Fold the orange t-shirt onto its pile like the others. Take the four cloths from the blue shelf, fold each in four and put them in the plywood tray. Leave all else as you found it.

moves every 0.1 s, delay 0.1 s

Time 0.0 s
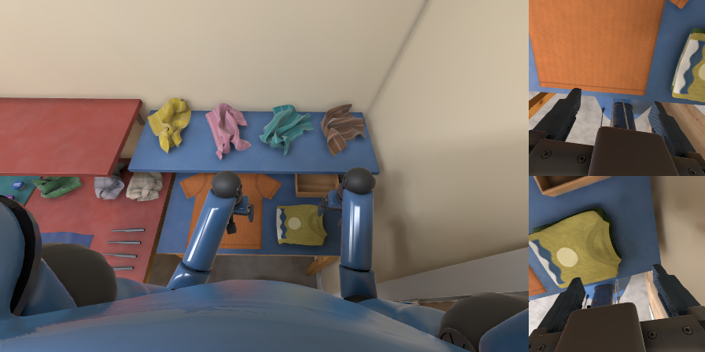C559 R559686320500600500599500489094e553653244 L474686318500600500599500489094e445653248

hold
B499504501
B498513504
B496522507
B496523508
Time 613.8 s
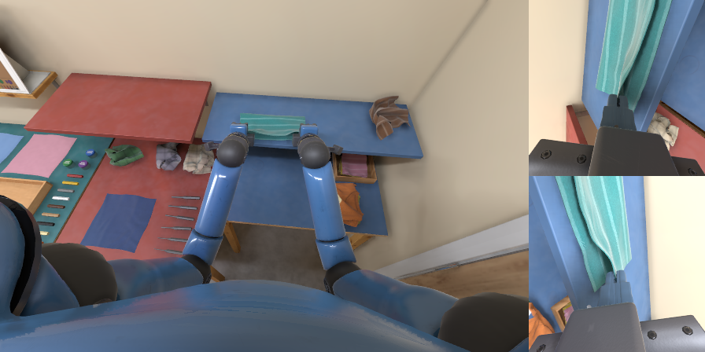C559 R532650383503553585502415553002e547650261 L481649384506553585496585447002e452652265

R500505496502500500500 L501506495503500500500
R500506496502500500500 L500505496
R500503498502500500500 L500503498501501500500
hold
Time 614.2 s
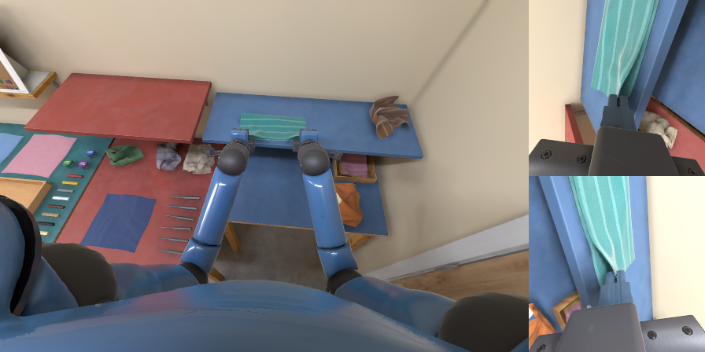C559 R533652381503550586502414550002e548651257 L481652381506551586496586449002e451652262

hold
hold
hold
R500499498 L500499500500500500510
R500499496500500500510 L500498499500499500511
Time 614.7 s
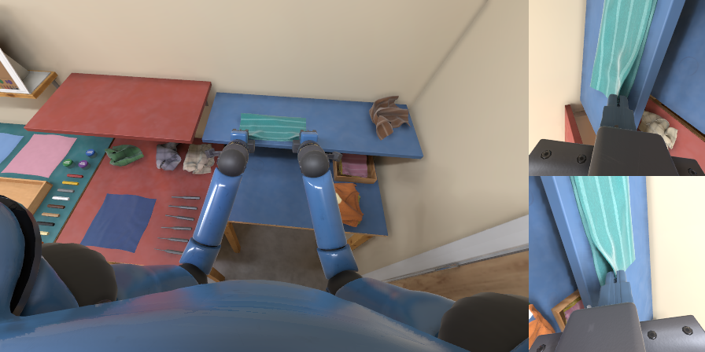C559 R533652381503550587502413550002e548651257 L481652382507551586496586450002e451652262

R500498496500500500508 L500496499
R500496498500500500518 L500495500501500500518
R499495499 L500496500
R499495499500500500511 L499496499
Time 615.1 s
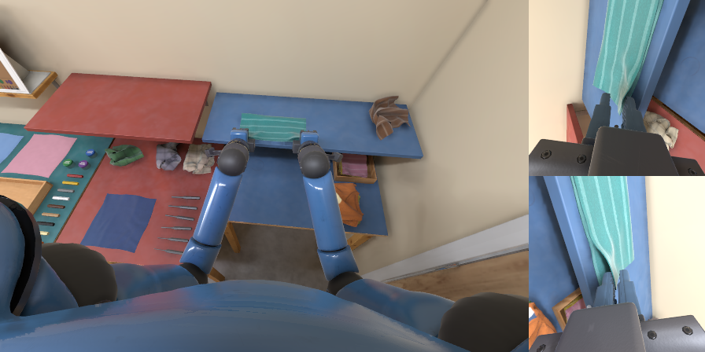C559 R532651380503550587502413550009e548651257 L481650382506550586496587450020e451652262

R500494497 L499495497
R500493494 L499494494
R499493489 L499493489
R498493485 L499492485500500500503
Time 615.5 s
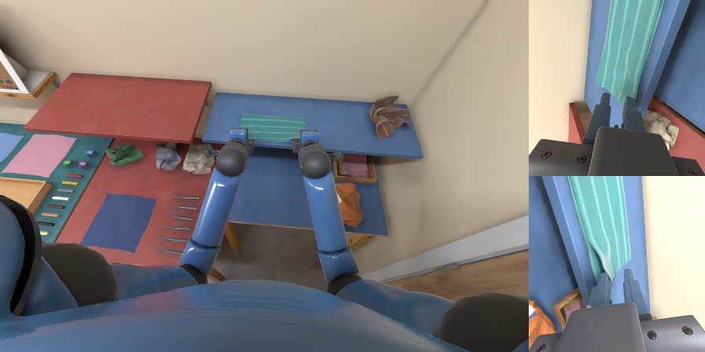C559 R532648377503550586502413550020e548651255 L480648379506550586496587450020e450652260

R498492482 L498492481
R498492481 L498492481
R499495488 L499495488
hold
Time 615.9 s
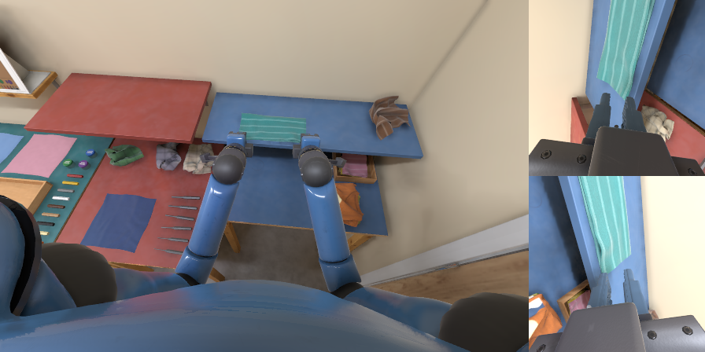C559 R531645370503550587502413550020e549652252 L480645372506550586496587450023e449653257

L500500501
hold
R500500500
hold
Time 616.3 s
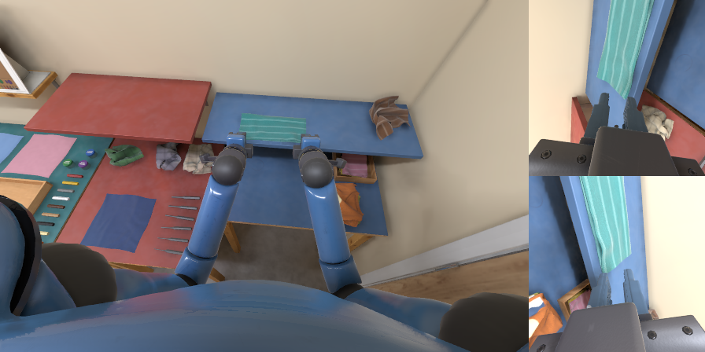C559 R531645370503550586502413550020e549652250 L480645372506550586496587450023e449653256

hold
hold
hold
hold
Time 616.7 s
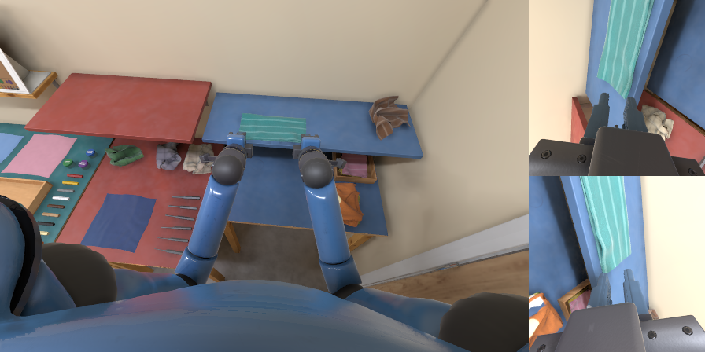C559 R531645370503550587502413550020e549652251 L480645372506550586496587450023e449653256

hold
hold
L501500500
hold
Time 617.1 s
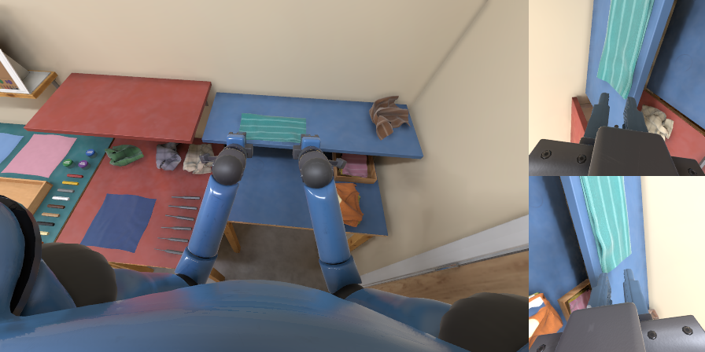C559 R531645370503550587502413550020e549652250 L480645372506550586496587450023e449653256

L500500500
hold
hold
R500502497501499500503 L502500501497500497500
R500504494502499500500 L504500502494501494503
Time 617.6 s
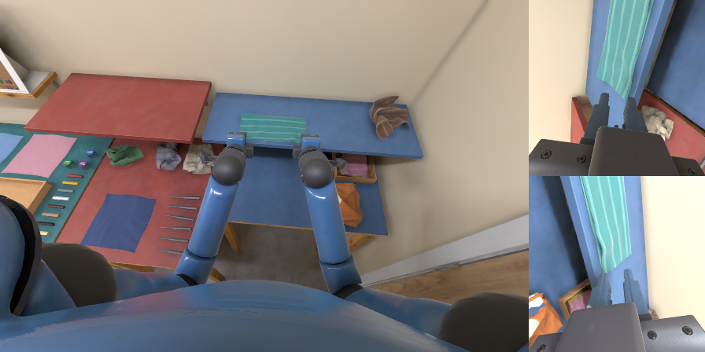C559 R531645369502550587502413550020e549652250 L480645372507551585498586449023e449653257

R501506490503499500500 L508500503491501492500
R501508487504498499504 L513500503488502491506
R500508486505498499500 L516500504487503490500
R499508486505498500500 L517500504486504490503
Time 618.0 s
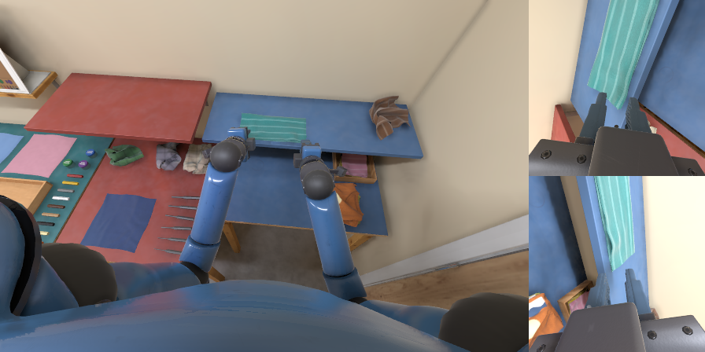C559 R532649364501544590500410544024e552653241 L485645374517563576507576435029e452651266

R499508486505497500500 L519499504486505491500
R498507487506497500504 L521496506486506492505
R496504487506497500500 L523493509486508493500
R494501487507497500500 L525488512486508494504
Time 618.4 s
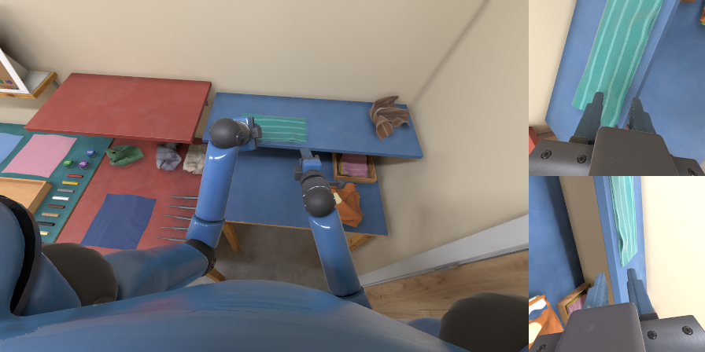C559 R531651359497538593498407538028e554653233 L493644376530573561510561421037e455648277

R492497490509497501500 L525483518488507495500
R490493493510496502503 L526480524490507496503
R489495496509496501500 L528486526489507497500
R488499497508497501500 L530493525487506499500
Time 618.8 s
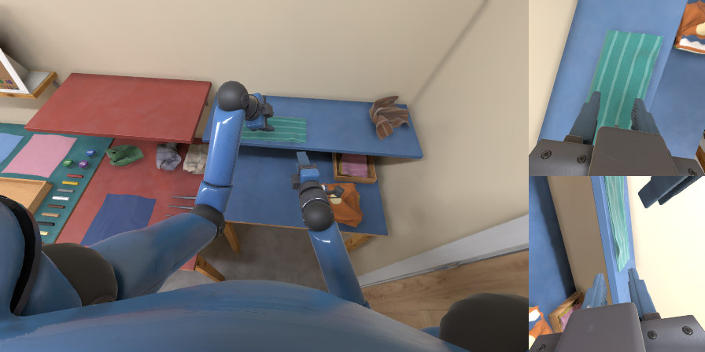C559 R526649355491523597498403523031e557652224 L507637386543581540503543410044e462635301

R486504496506497501500 L530501520486505501500
R486506496505496501500 L529506514485505502504
R486508496504496500500 L526511506484505503500
R486509495503496500503 L522516499484504504500
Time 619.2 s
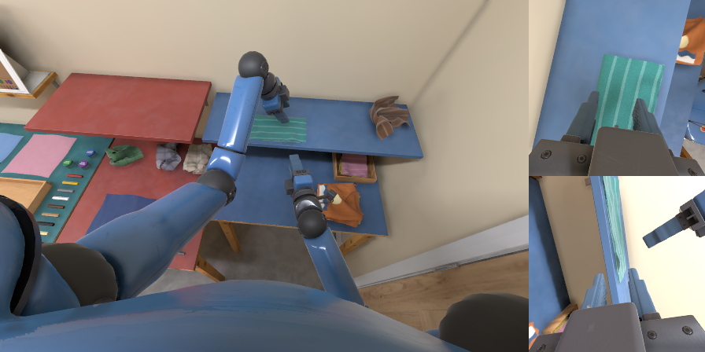C559 R520652353486515598498401515031e559652222 L519639393542589516494520402048e470620315

R485509495503496500500 L518523492485503504500
R485509496503496500500 L515528488486503505500
R487505498502496500500 L511526492491502504500
R491502500501498501500 L509520499498501502503
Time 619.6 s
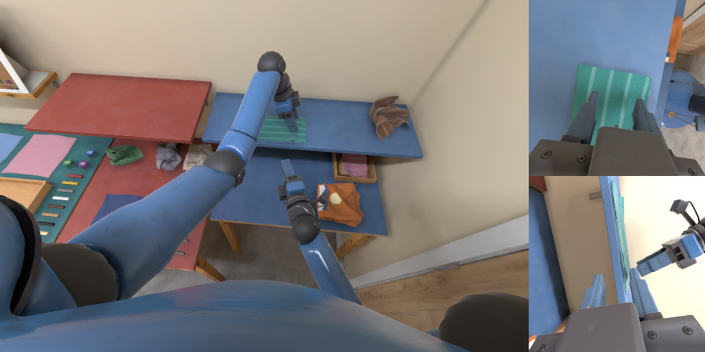C559 R514656352480511597497401511034e560652222 L526650390537593496489500401048e475612320

R495501500501499501500 L505512501
R497500500
hold
hold
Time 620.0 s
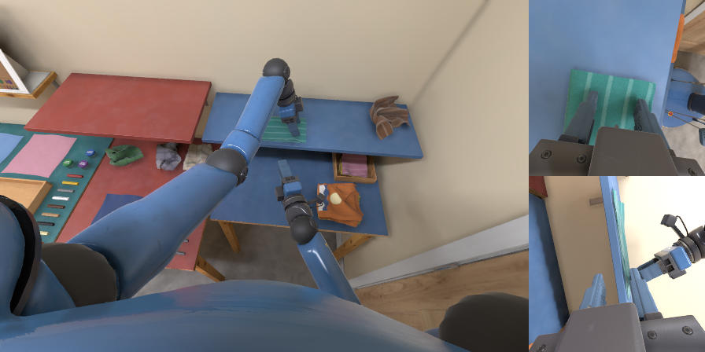C559 R513656352479510597498401510034e560652223 L528653390536593496489500401051e476611319

hold
hold
L500501500
L500503499500499500500
L500504499
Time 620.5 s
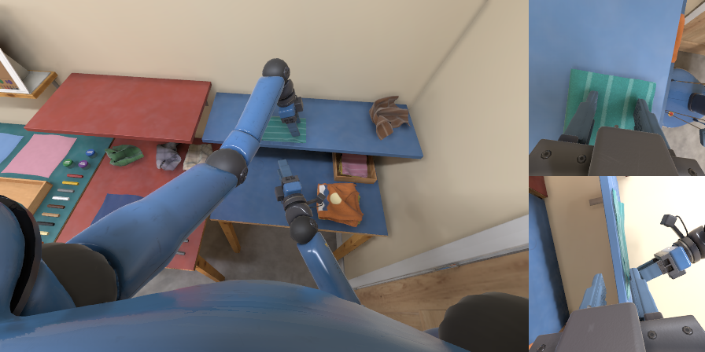C559 R513656352479510597498401510034e560652223 L528654390536593496489500401051e475612319

L500503499
L499503499
L499502500499500501497
L500502500
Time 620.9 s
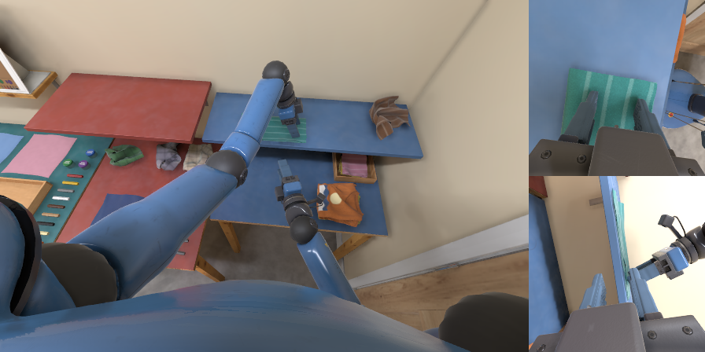C559 R513656352479510597498401510034e560652223 L528655390536593497490500401051e475612319

L500502500500500500500
L500502500500500500509
L500502500500500500500
L500502501500498500500
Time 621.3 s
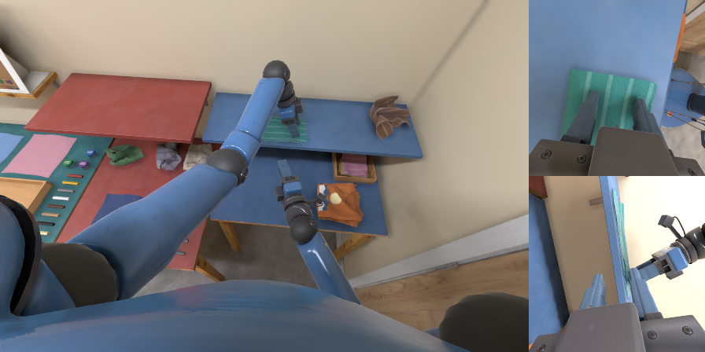C559 R513656352479510597498401510034e560652223 L528655390535593496490499401048e476611320

L500502504500494499500
L501502508500491499500
L501502512500489499500
L501502515501489499500
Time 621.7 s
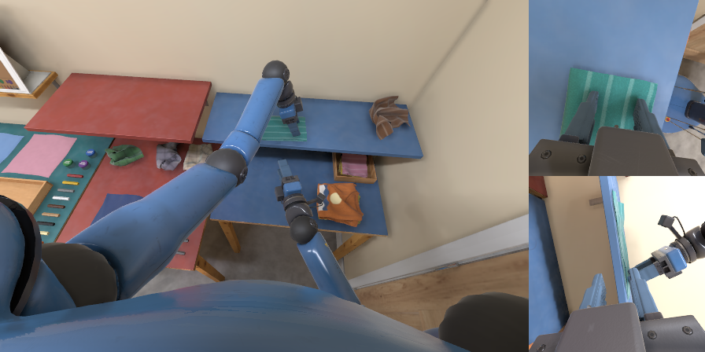C559 R513656352479510597498401510034e560652223 L528655392537593499500499400050e476611320

L501502518501490499500
L502502518500490499500
L501502517500489499500
L501501516501489499500
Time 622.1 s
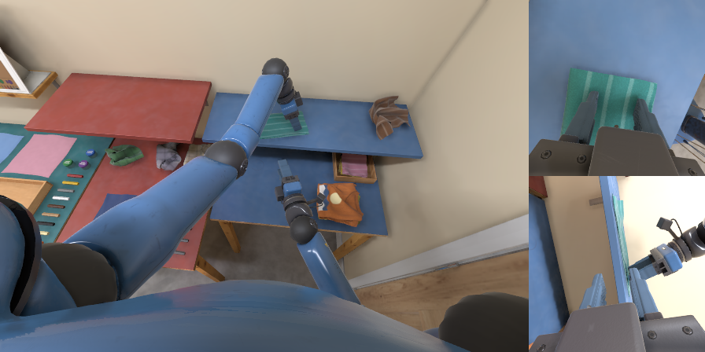C559 R513656352479510597498401510034e560652223 L528655400538592506517499402050e476606323

L500501515501489499500
L498501514501488499500
L496501514501488499500
L495501514501489499500
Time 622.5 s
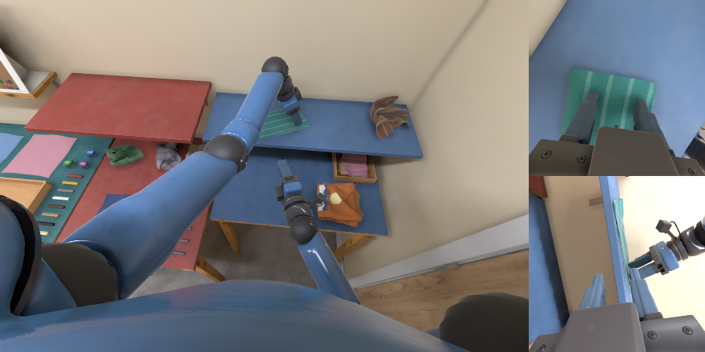C559 R513656352479510597498401510034e560652223 L528655406538592513534500406050e476604324

L494501514501489499500
L494501513501488499500
L493501512501488499500
L493502511500488499500
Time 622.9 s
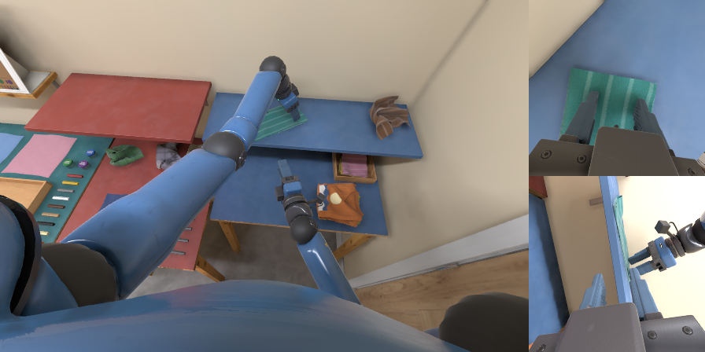C559 R513656352479510597498401510034e560652223 L526655411536591520548500412050e475603325

L492502511500488500500
L491502511501488500500
L490502511501488500500
L489501510500487500500
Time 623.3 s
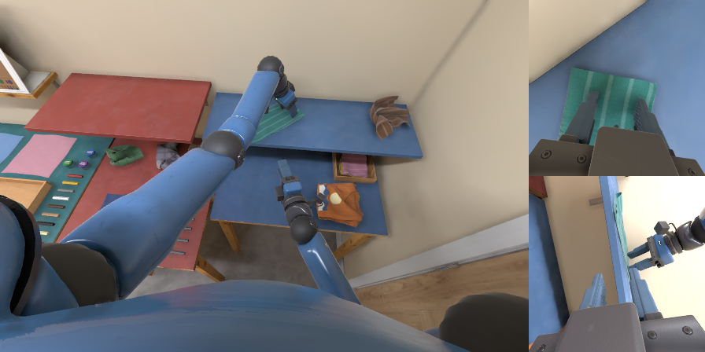C559 R513656352479510597498401510034e560652223 L522655416533591527563500423050e475603326

L489502509500487500500
L489502508500487501500
L489502506500488501500
L489501505500488500500
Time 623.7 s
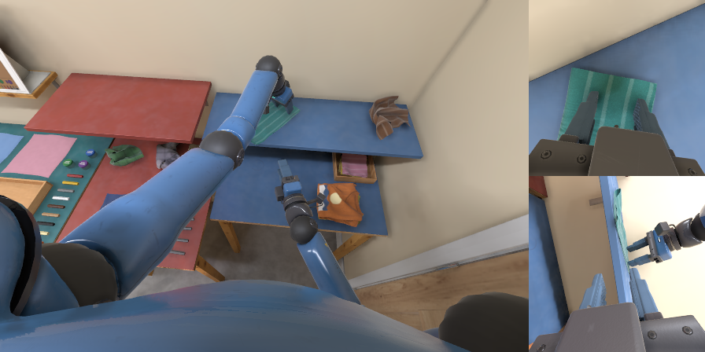C559 R513656352479510597498401510034e560652223 L517655419527591532577500436050e474603326

L488501504500488500500
L488502504499488501500
R500500500 L487502503499488501500
L487502502500488501500
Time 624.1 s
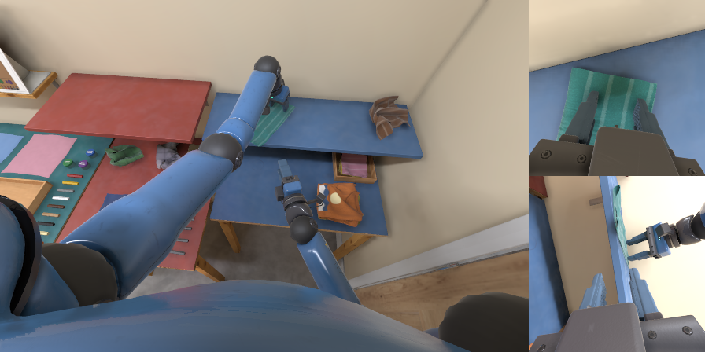C559 R513656352479510597498401510034e560652223 L512655421520591536589499454050e473605325

L488502502500488501500
L489502502499488500500
L489502502499488500500
L489502501499488501500
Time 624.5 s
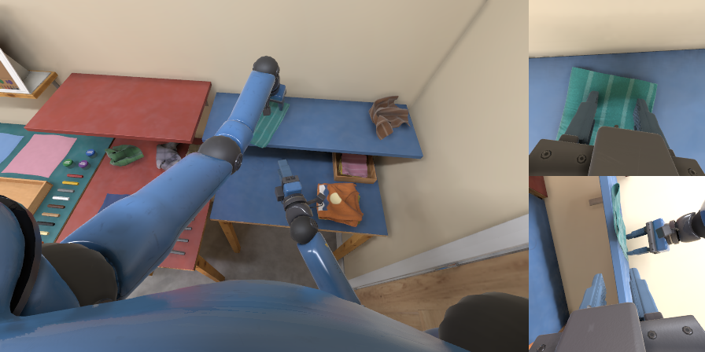C559 R513656352479510597498401510034e560652223 L508655422514591539595499468050e473606324

L489502500499489501500
L490503499499489500500
L490503499499489501500
L491503498499490501500
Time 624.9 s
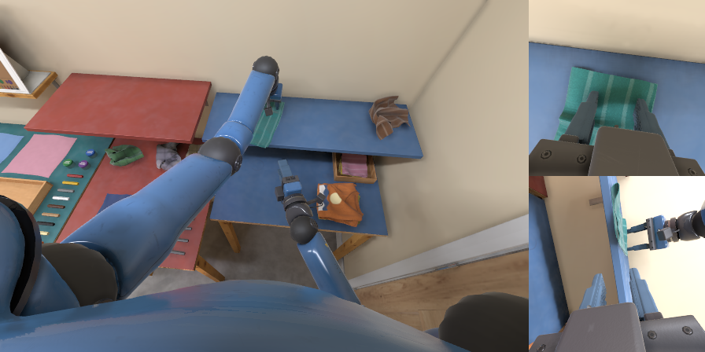C559 R513656352479510597498401510034e560652223 L503655422506592540599499487050e472606324

L492503497499490500500
L493503497499491500500
hold
hold
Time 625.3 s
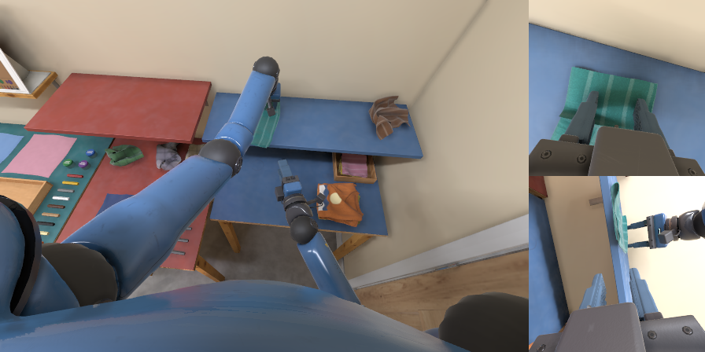C559 R513656352479510597498401510034e560652223 L501655421501592539600499499050e473608323

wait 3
L498503499
L497503500499501501500
L494503500
L491503500499502501500
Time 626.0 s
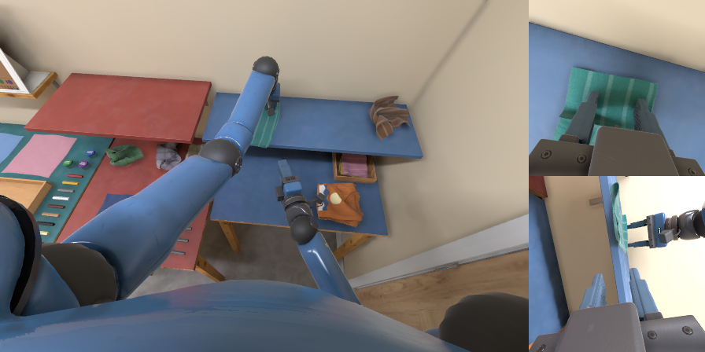C559 R513656352479510597498401510034e560652223 L499655421501592539600500498050e472608324

L489503501
L488504501
L489504500500501500500
L491504500499502501500
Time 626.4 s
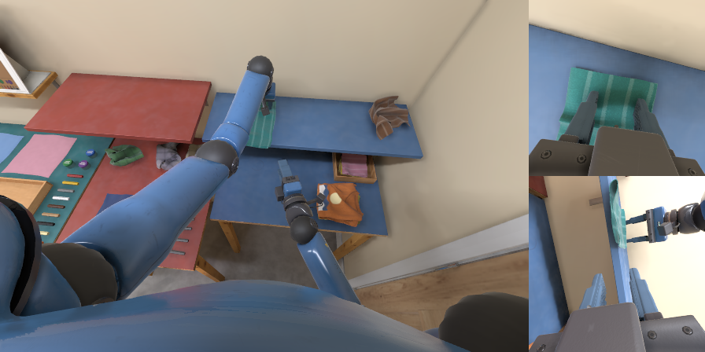C559 R513656352479510597498401510034e560652223 L496655422502592539600500496050e470608324

L492504500499502501500
L494504499
L495504498499501501500
L496504497
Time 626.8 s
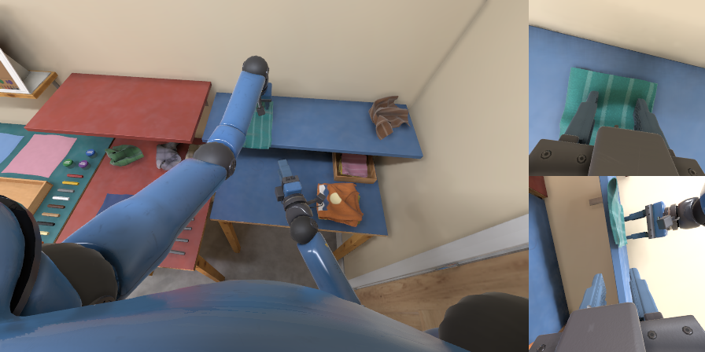C559 R513656352479510597498401510034e560652223 L493655422502592539600500494050e468610323

L496504495500502501500
L497504494
L497505493
L498505492499501501500
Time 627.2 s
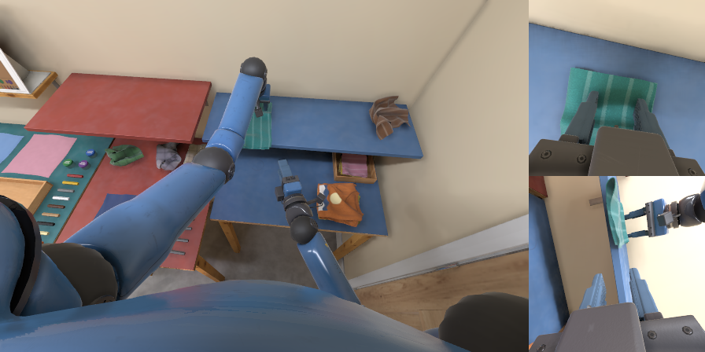C559 R513656352479510597498401510034e560652223 L492655420503592539600500493050e467613321

L499504493
hold
L500504499499501500500
hold
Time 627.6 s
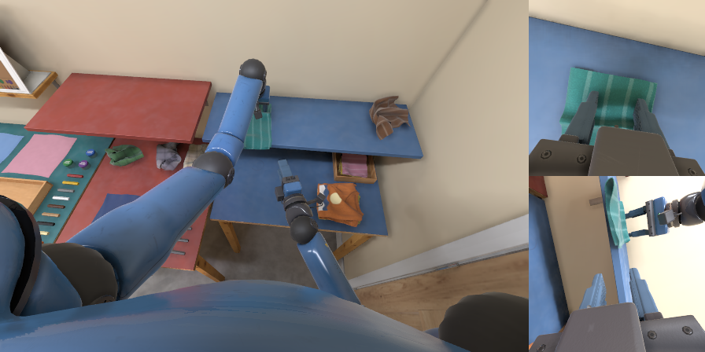C559 R513656352479510597498401510034e560652223 L492655418503592539600500492050e467615320

L500504499499501501500
hold
R495500505500500500503
R486499514500501500500
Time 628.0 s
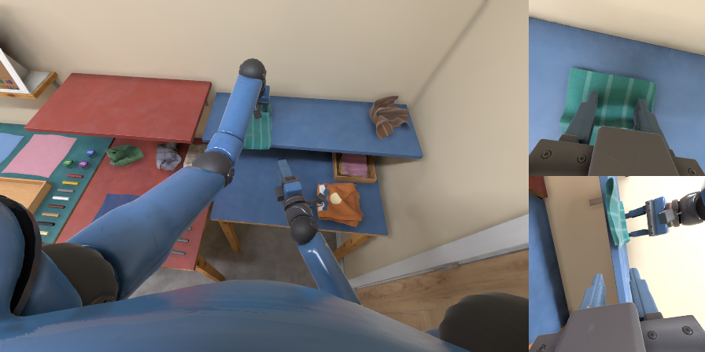C559 R512656353479510597498401510034e559652224 L492655418503592539600500491050e467615320

R480499519500502499505
R480500520
R483500518499502500500
R487500517
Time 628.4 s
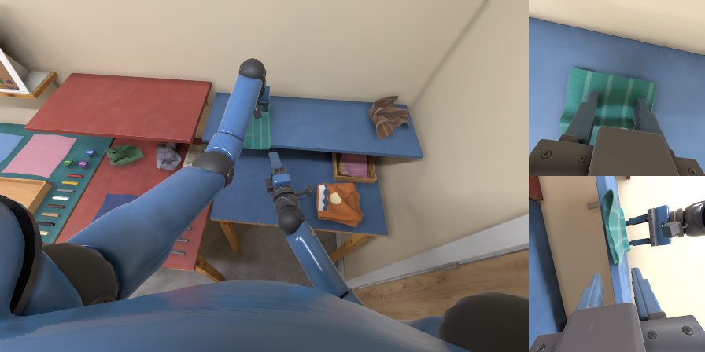C559 R504655361482511598498401510039e554653235 L492655418503592539600500491050e467615320

R492500516500501500500 L500504499
R495500516
R497500516
R498500516
